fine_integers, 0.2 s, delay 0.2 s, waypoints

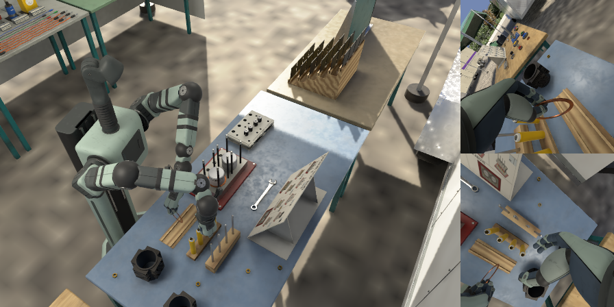R 505 -198 282, -65 36 -67, 59 -31 -75, 52, tips 12 7 104, 20 72 105, 5 72 105, -8 34 55. L 337 -113 164, 1 4 -100, 16 99 5, 0, tips 13 -35 103, 20 -41 105, 5 -43 104, -8 -35 49. Base. Camera 847 -834 1428, -23 64 -74, 95 32 -1
50525,-19764,28233,-20235,-12156,5305,5225,1240,712,10421,2026,7194,10523,538,7199,10519,-824,3362,5550,33682,-11288,16447,2565,31268,713,0,1286,-3458,10323,1989,-4123,10498,492,-4332,10429,-825,-3548,4895,0,0,0

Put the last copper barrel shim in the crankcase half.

50441,-19850,28266,-20226,-12193,5305,5262,1245,703,10495,2022,7225,10521,541,7180,10517,-824,3344,5485,33654,-10970,21151,568,31380,1764,0,1384,-3783,10243,1870,-3925,10354,474,-4232,10302,-823,-3546,4903,8,-13,-8
